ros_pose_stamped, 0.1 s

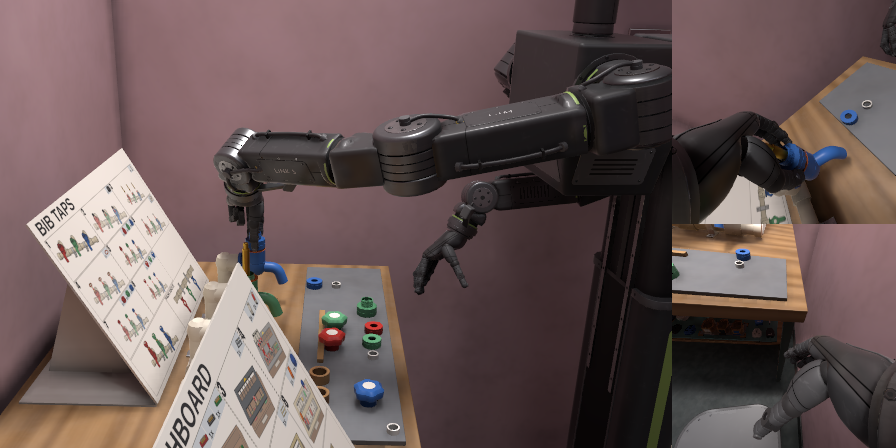R 207 -199 -25, -3 54 -84, 84 -44 -31, 81, tips 13 -10 103, 18 89 104, 3 90 105, -11 90 102, -24 88 86. L 587 -91 123, 0 1 -100, 4 100 1, 32, tips 16 -16 104, 21 -61 106, 5 -61 105, -8 -34 48, -18 -35 43. Camera 573 1099 570, -11 -94 -33, -99 10 3
right_pose: {position: {x: 0.2073, y: -0.1986, z: -0.0248}, orientation: {x: -0.841, y: -0.462, z: -0.123, w: 0.254}}
right_gripper: {position: 0.0806}
right_thumb: {thumb_x: 0.0126, thumb_y: -0.0104, thumb_z: 0.1033}
right_index: {index_x: 0.0177, index_y: 0.0890, index_z: 0.1043}
right_middle: {middle_x: 0.0033, middle_y: 0.0896, middle_z: 0.1053}
right_ring: {ring_x: -0.0105, ring_y: 0.0899, ring_z: 0.1022}
right_little: {little_x: -0.0237, little_y: 0.0878, little_z: 0.0858}
left_pose: {position: {x: 0.5868, y: -0.0905, z: 0.1226}, orientation: {x: 0.022, y: 1.000, z: 0.005, w: 0.002}}
left_gripper: {position: 0.0324}
left_thumb: {thumb_x: 0.0157, thumb_y: -0.0158, thumb_z: 0.1044}
left_index: {index_x: 0.0208, index_y: -0.0610, index_z: 0.1056}
left_middle: {middle_x: 0.0049, middle_y: -0.0605, middle_z: 0.1049}
left_ring: {ring_x: -0.0082, ring_y: -0.0342, ring_z: 0.0480}
left_little: {little_x: -0.0184, little_y: -0.0353, little_z: 0.0427}

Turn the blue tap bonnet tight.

right_pose: {position: {x: 0.2074, y: -0.1985, z: -0.0248}, orientation: {x: -0.841, y: -0.462, z: -0.123, w: 0.253}}
left_pose: {position: {x: 0.5857, y: -0.0901, z: 0.1221}, orientation: {x: -0.220, y: 0.975, z: 0.004, w: -0.001}}
left_gripper: {position: 0.0354}
left_thumb: {thumb_x: 0.0151, thumb_y: -0.0145, thumb_z: 0.1044}
left_index: {index_x: 0.0208, index_y: -0.0640, index_z: 0.1056}
left_middle: {middle_x: 0.0049, middle_y: -0.0628, middle_z: 0.1050}
left_ring: {ring_x: -0.0084, ring_y: -0.0345, ring_z: 0.0478}
left_little: {little_x: -0.0181, little_y: -0.0353, little_z: 0.0427}
